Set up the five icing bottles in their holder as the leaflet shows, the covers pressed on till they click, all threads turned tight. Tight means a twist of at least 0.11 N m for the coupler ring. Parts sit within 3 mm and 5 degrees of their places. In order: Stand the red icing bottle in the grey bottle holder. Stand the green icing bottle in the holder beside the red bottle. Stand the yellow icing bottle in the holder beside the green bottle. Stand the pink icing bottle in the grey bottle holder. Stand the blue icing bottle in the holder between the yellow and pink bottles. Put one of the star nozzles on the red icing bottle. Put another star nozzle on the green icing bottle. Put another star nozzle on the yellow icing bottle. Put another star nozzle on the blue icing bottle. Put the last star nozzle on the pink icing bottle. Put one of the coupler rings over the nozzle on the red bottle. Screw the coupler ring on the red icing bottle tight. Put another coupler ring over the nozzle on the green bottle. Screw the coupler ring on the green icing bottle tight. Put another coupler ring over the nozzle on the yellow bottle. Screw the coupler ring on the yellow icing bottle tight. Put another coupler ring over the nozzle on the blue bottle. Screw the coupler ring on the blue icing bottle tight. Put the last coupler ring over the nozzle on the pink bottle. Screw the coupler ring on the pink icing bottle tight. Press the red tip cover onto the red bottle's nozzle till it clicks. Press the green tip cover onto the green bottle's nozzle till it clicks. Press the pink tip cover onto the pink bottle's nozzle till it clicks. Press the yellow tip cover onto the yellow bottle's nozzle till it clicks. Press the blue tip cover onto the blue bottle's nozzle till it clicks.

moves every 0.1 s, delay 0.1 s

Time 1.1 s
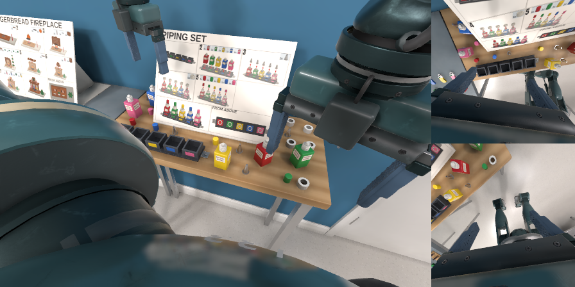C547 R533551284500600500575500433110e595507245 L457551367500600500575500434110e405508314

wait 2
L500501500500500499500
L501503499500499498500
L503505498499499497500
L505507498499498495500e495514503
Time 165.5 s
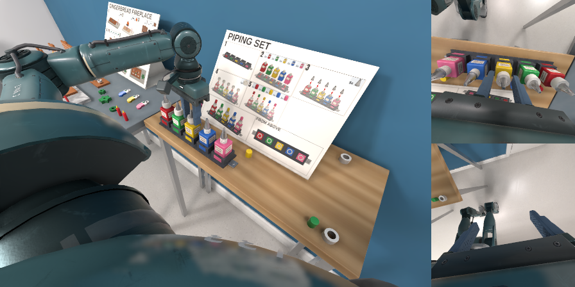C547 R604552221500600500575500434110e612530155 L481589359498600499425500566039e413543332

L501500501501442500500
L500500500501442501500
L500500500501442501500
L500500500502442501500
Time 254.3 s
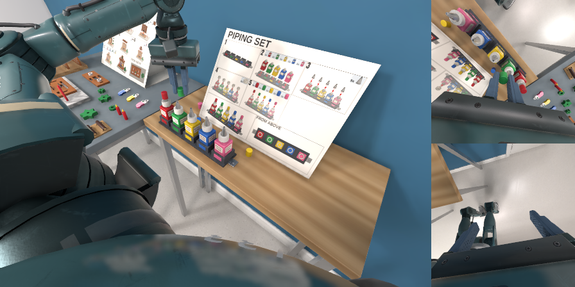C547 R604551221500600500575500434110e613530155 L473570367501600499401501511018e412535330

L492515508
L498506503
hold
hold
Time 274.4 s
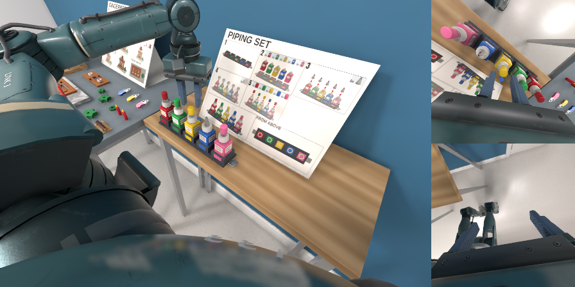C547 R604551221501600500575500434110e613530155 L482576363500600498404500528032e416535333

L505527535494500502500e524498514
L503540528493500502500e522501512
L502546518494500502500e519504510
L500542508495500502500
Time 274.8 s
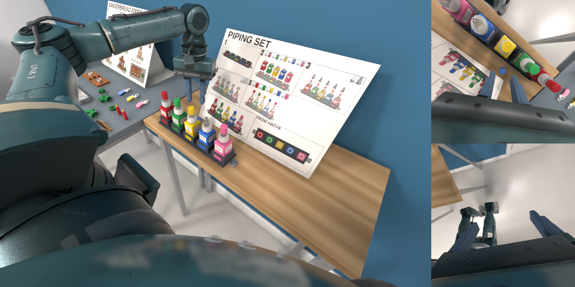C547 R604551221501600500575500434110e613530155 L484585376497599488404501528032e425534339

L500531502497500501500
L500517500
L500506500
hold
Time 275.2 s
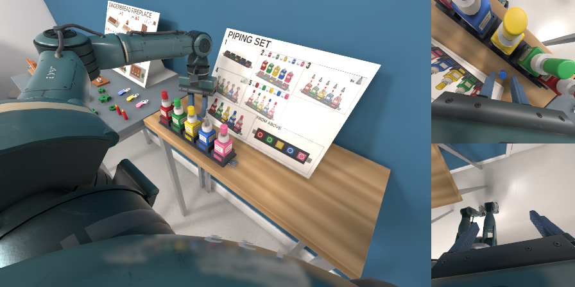C547 R604551221501600500575500434110e613530155 L484599378495598482404500527032e429537341

hold
L500508500
L499517500
L499520500
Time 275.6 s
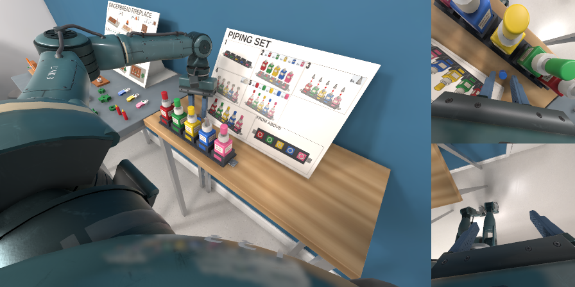C547 R604551221500600500575500434110e613530155 L484600378495598483404500527032e429537341

L500515500
L500508500
hold
hold
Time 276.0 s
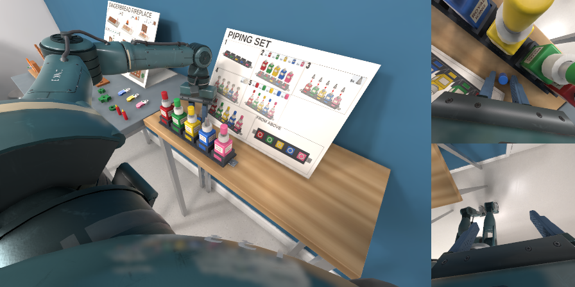C547 R604551221500600500575500434110e613530155 L484606378495598483404500527032e430539341

hold
L500500500501500500468
hold
hold
hold
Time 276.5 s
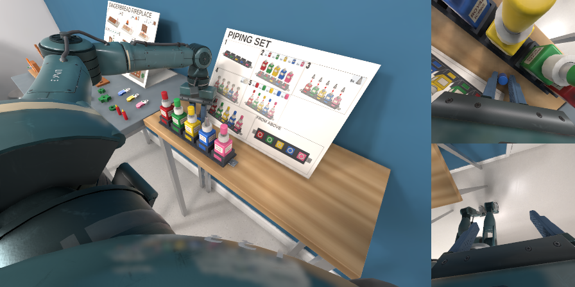C547 R604551221500600500575500434110e613530155 L484607378495599484404500527019e429539341

hold
hold
L500495500
L500486500
L501478500
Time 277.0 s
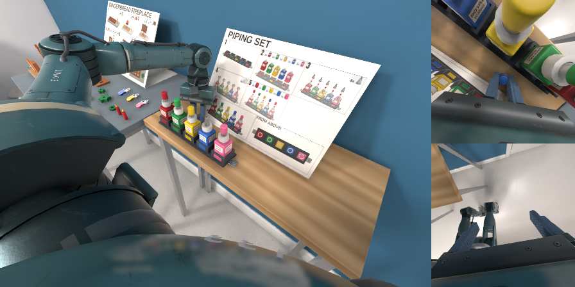C547 R604551221500600500575500434110e613530155 L484606378495599484404500527018e429539341

L501475499
L502471497
L502464494499500500500
L504458489
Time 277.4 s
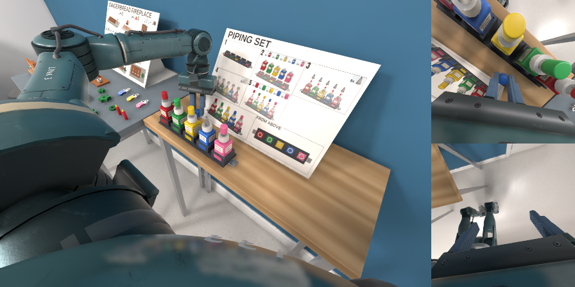C547 R604551221500600500575500434110e613530155 L484596377495599484404500528018e428537340

L506456482e496487497
L509460473
L512468464
L513478458
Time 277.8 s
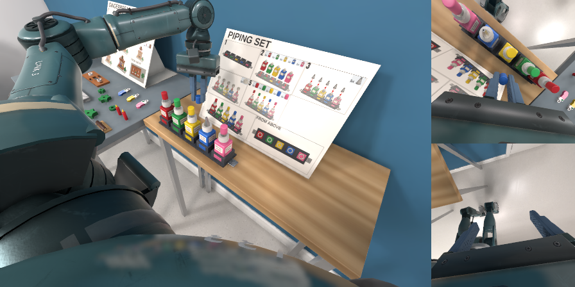C547 R604551221501600500575500434110e613530155 L487578370496599484404500528018e426532339

L514487456
L512497462
L508507474
L504511486
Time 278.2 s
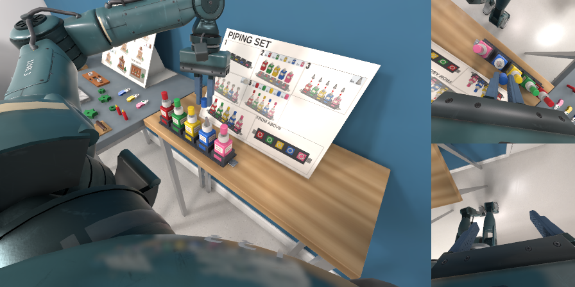C547 R604551221500600500575500434110e613530155 L492572353495599484404500528018e425531338

L502507495
hold
hold
hold
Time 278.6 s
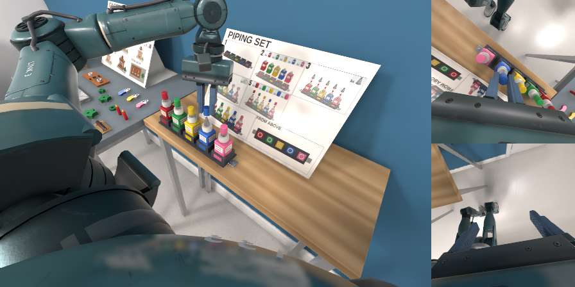C547 R604551221500600500575500434110e613530155 L493575349495598483404500528018e425532338

L499508501
L499515501
L499517500
L500514500
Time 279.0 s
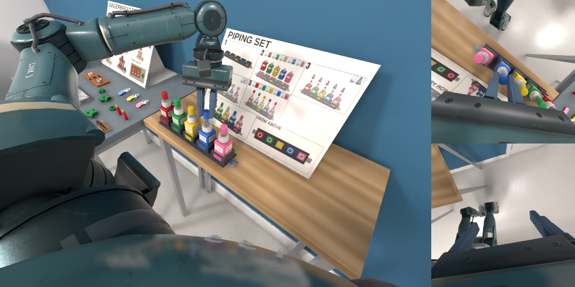C547 R604551221501600500575500434110e613530155 L493579349495598483404500528018e424533338

L500512500
L500511500
L499513500
L499516500
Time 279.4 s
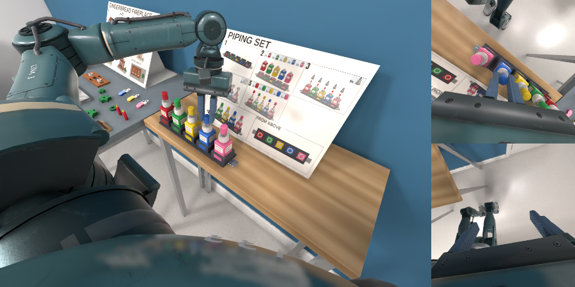C547 R604551221501600500575500434110e613530155 L493582350495598483404500528018e424534339

L499516501
L499515501
L499509501e499497499
L499503501e498498499
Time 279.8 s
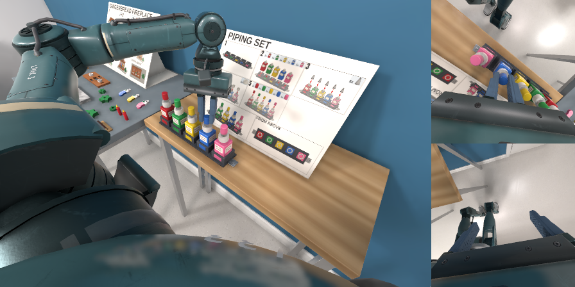C547 R604552221501600500575500434110e613530156 L493582350496599483404500528018e424534339

L499502501e498499499
hold
hold
hold
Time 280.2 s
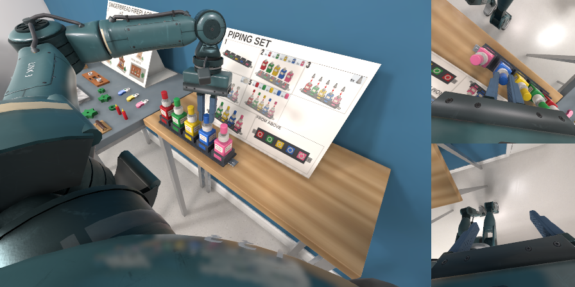C547 R604551221500600500575500434110e613530155 L493582349496598483404501528018e424533338

L500501501500500500527
L499499500
L498489498
L497477496500499500500
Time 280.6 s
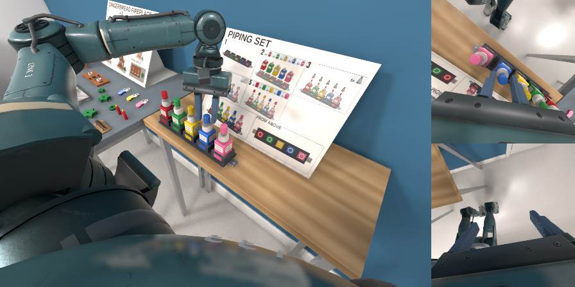C547 R604551221500600500575500434110e613530155 L493581349496598483404501528036e424533338

L493467492
L489463488
L490468489
L493477492
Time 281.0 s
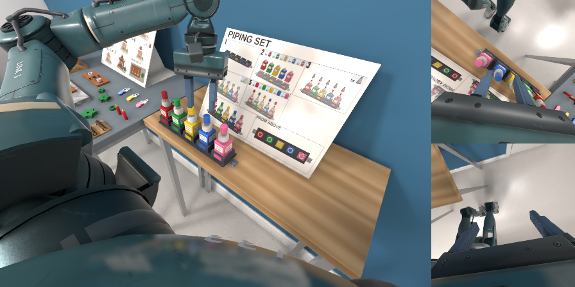C547 R604551221501600500575500434110e613530155 L489568345496599483404501527045e422531336

L496488496
L499496498
hold
L500500500
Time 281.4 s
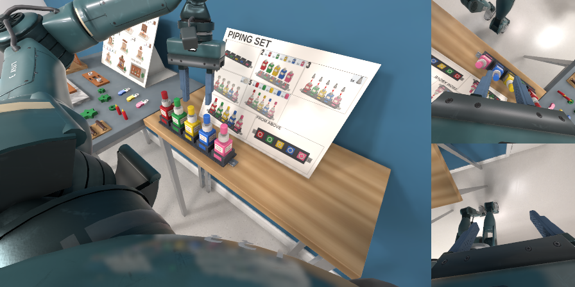C547 R604551221501600500575500434110e613530155 L488563344496598483404501527045e421530336

hold
hold
hold
hold
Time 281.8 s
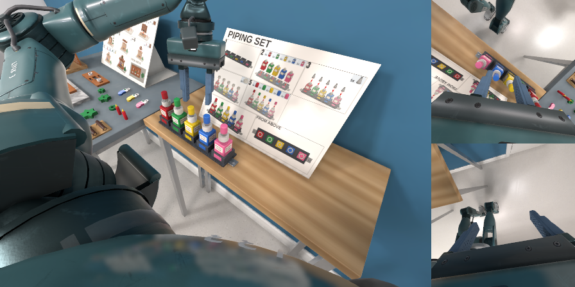C547 R604551221500600500575500434110e613530155 L488563344496598483404501527045e421530336

hold
hold
hold
hold
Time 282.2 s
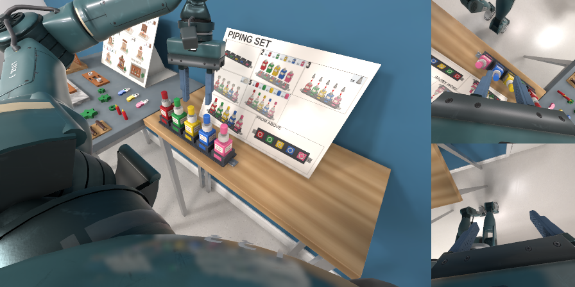C547 R604551221500600500575500434110e613530155 L488563344496598483404501527045e421530336

done
